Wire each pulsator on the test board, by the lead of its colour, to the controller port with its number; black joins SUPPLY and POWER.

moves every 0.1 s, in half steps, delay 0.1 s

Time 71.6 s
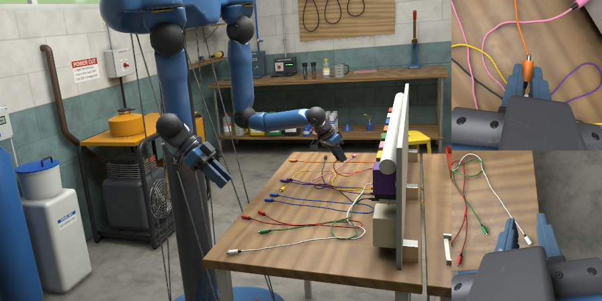C515 R491606557564573477467500406029e452594644 L609643695547586517532501405014e514594728

L539532429498564501500
L539530431498564501500
L544528434498562499500
L548526441498556501500
L547520458498536501500
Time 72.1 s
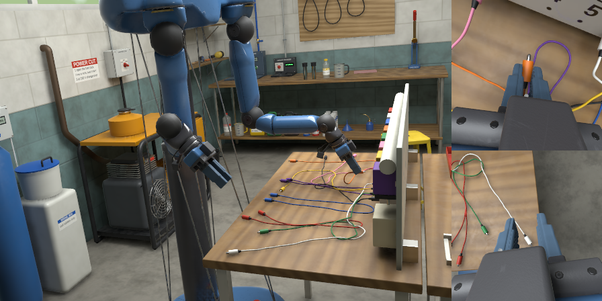C515 R491606557564573477467500406029e452594644 L621651676549586487473501404014e521594723

L539512475498516501500
L522506490
hold
L501498502
hold
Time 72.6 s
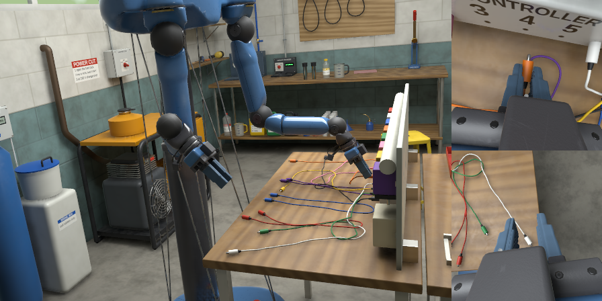C515 R491606557564573477467500406029e452594645 L628654671546586481462500408014e530593719

hold
hold
L516498504
L531498506
L534498501
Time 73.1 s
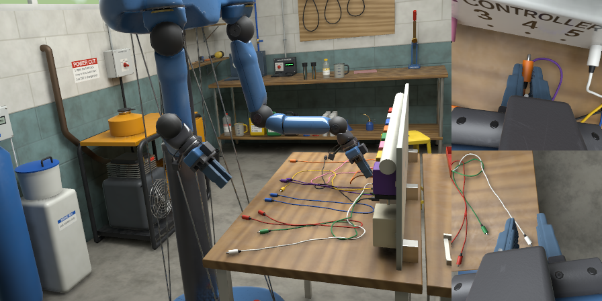C515 R491606557564573477467500406029e452594645 L630653672546586481462500408014e531593719

L529498494
L522498490
L516498491
L518498491
L523498492
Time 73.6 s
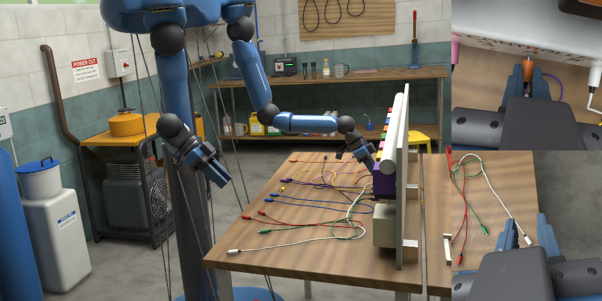C515 R491606557564573477467500406029e452594645 L636653670546587481462500408014e537591716

L528498488
L534496487
L532496487499500496500
L522496490
L511498495
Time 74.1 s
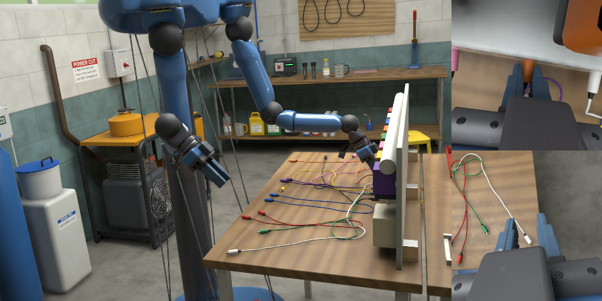C515 R490606558564573477467500406029e452594645 L638653670544588482462500408014e542590714

L500500500
L496500501
hold
hold
hold
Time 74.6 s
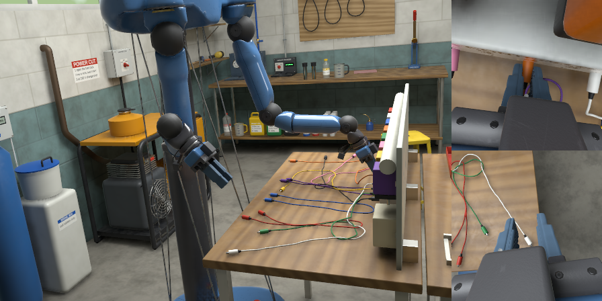C515 R491606557564573477466500406029e452594644 L638653670546587481462500408014e539591715

L498500501500500500514
hold
hold
hold
L500498500
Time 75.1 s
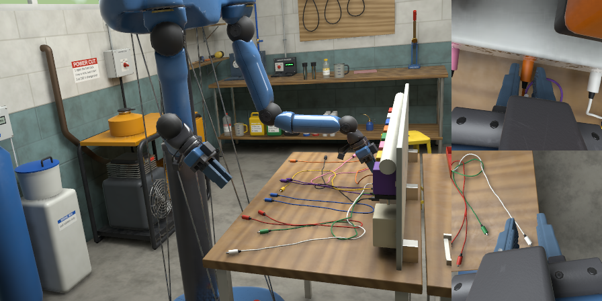C515 R491606557564573477467500406029e452594644 L638654670546587481462500408028e539591715

hold
L492486502500504500506
L476466504500512500500
L459456503501528502500
L442462499501550504500
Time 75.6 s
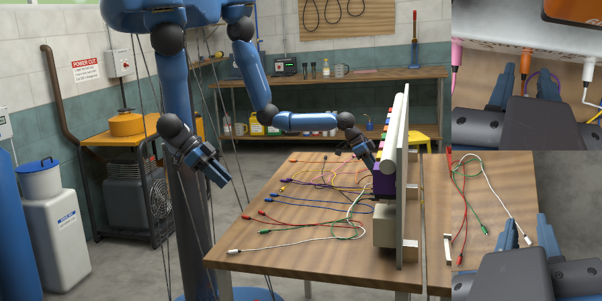C515 R491606557564573477467500406029e452594645 L634649670545587478456500410034e537591716

L430474494501564504500
L424486487502568501500
L424496486502568501500
L423500484503568503500
L423500484503568503500
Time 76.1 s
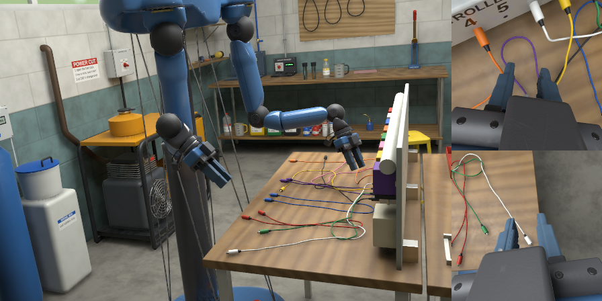C515 R491606558564573477467500406029e452594645 L615644668523588459413500451034e528593721

L422500486502570501500
L420500488504570501500
L420500488504568501500
L420498488504568501500
L423498490504568501500
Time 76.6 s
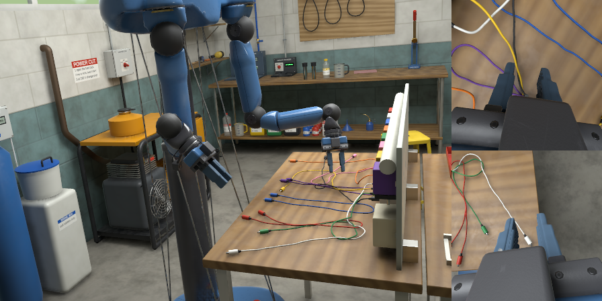C515 R491606558564573477467500406029e452594644 L593643664494590457401500515034e524594722

L423498492504568499500
L423500492502568499500
L424500494502568499500
L424498496503568497500
L426498495503568497500
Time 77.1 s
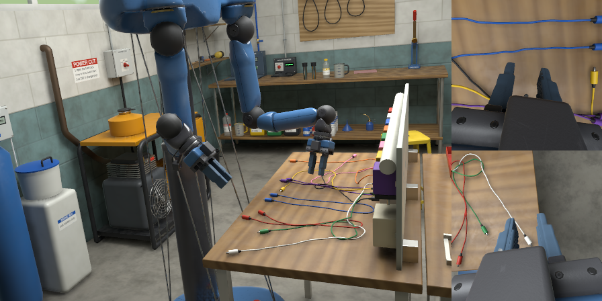C515 R491606557564573477467500406029e452594645 L572643661471592472430500572034e522594722

L428498493503568497500
L430500494502568493500
L432500496503566489500
L434502495503566487500
L432504496501566489500
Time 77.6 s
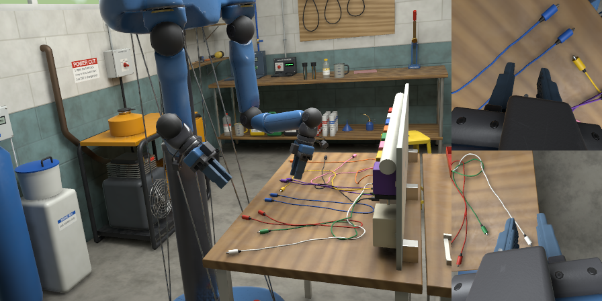C515 R491606557564573477466500406029e452594645 L552643660468595496488500599034e520594722

L432508496498564492500
L437514496497562497500
L448520500501548502500
L464528504505528511500
L478524504506512513500
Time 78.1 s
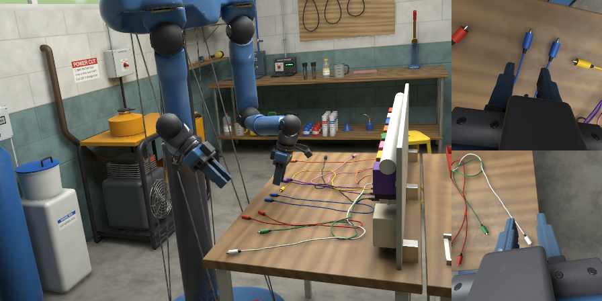C515 R491606558564573477467500406029e452594645 L536647659474596512541499591034e517594724

L492510500502504508500
hold
hold
L501500502
L497510503504502505500
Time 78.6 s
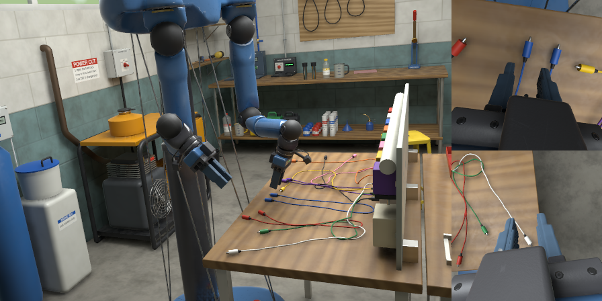C515 R491606557564573477467500406029e452594645 L534649659470594515544500590034e518594723

L489526505508506514500
L483540505510508520500
L479550508510508520500
L480550510508506514500
L484542509
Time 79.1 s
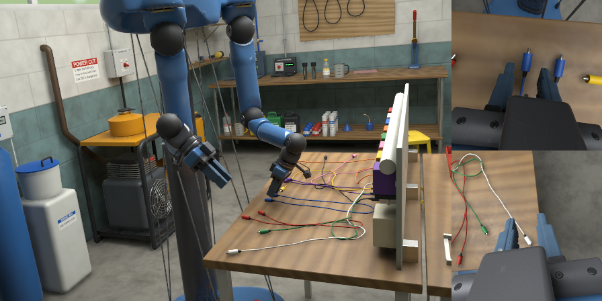C515 R491606557564573477466500406029e452594645 L530659661458587524549500587034e520594718

L489530507
L493518506
L495508504
hold
L498502501500500500467
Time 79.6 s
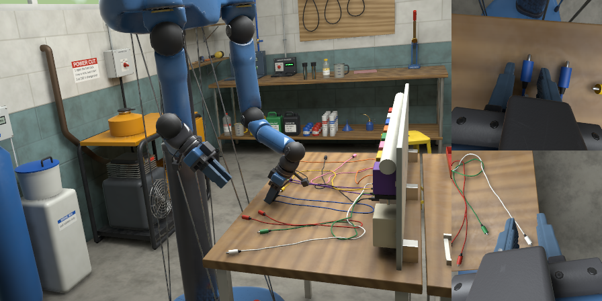C515 R491606558564573477467500406029e452594645 L528665662457587525550500587034e521594717

hold
hold
hold
hold
hold
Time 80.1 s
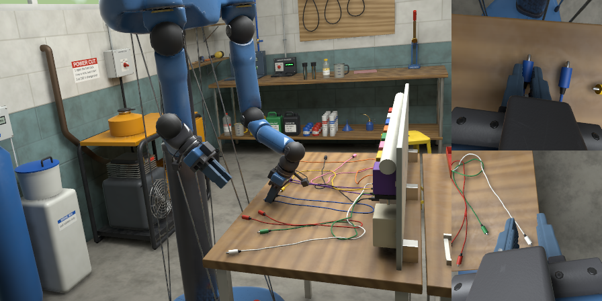C515 R491606557564573477467500406029e452594645 L528665662457587525550500587013e521594717

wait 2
L502476501499496498500
L507448504497488497500
L525440510496468493500
L544448517498450492500
L558458524499438496500
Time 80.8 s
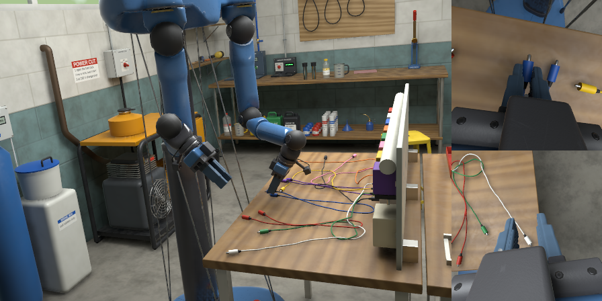C515 R491606557564573477467500406029e452594644 L532655663457589515534500594013e518594722

L566470528500436500500
L570480529501436504500
L571486526502434506500
L571488526500434506500
L574490528500436506500
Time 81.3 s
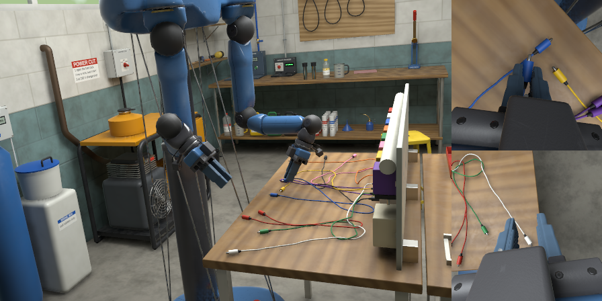C515 R491606557564573477467500406029e452594644 L550648671453588487473500596013e514594728

L574492530499436502500
L577494531500434500500
L579496530500434500500
L581496530502434499500
L581498530502434499500
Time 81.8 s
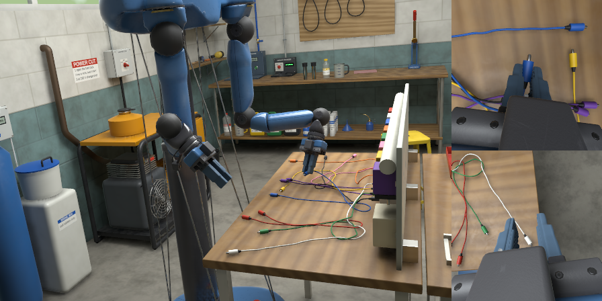C515 R491606558564573477467500406029e452594644 L571647679468586461422500563013e513594727

L581500532501434498500
L582502534501436498500
L582504536499436498500
L582506536500434500500
L580508536502434499500
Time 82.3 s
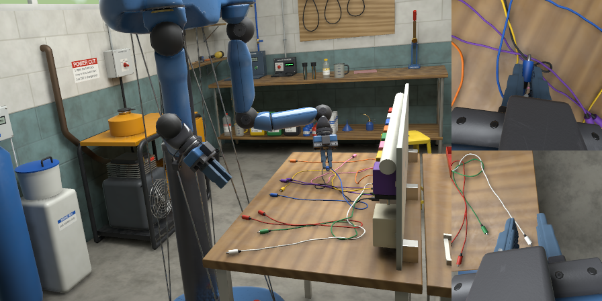C515 R491606557564573477467500406029e452594644 L593647689497586449400500506013e515594726

L580508536502434499500
L581508538499434498500
L581510538499436498500
L579510539502436499500
L580510536502434499500
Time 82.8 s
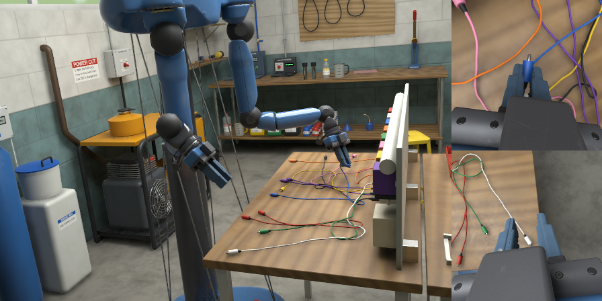C515 R491606557564573477467500406029e452594644 L615650699527586457416499446013e519594726

L582512534502434499500
L582512527500438500500
L579510518500444500500
L565510503502464499500
L545508492502484499500
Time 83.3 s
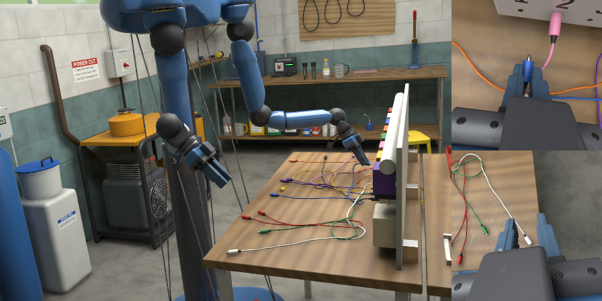C515 R491606558564573477467500406029e452594644 L637653707545587479458500409013e530593725

L523504492
L507500496
hold
hold
hold
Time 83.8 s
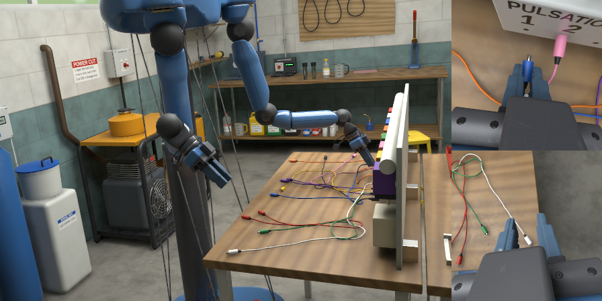C515 R491606557564573477467500406029e452594645 L642654705546587481461500408013e536592724

hold
L516498504500498500500
L531496506
L533496499
L527498493
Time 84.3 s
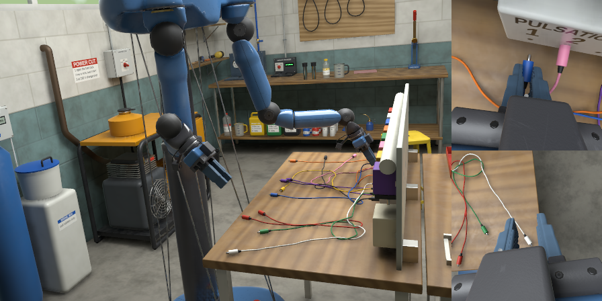C515 R491606557564573477467500406029e452594644 L646653706546587481462500407013e539591724

L523498492
L519498493
L518500491
L522498490
L526498489
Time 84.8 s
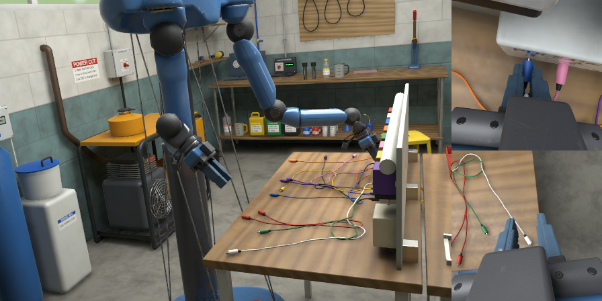C515 R490606558564573477467500406029e452594645 L651653704546587482462500407013e546589723

L530498488
L524496489497500497500
L523498492
L512498497
L500500500
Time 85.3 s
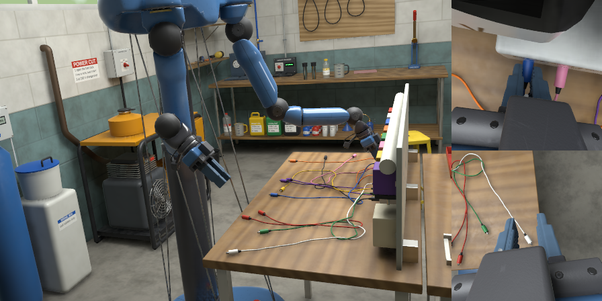C515 R490606558564573477467500406029e452594645 L652653704544588481462499408014e549588722

L498500501
hold
hold
L498498501500500500500
hold
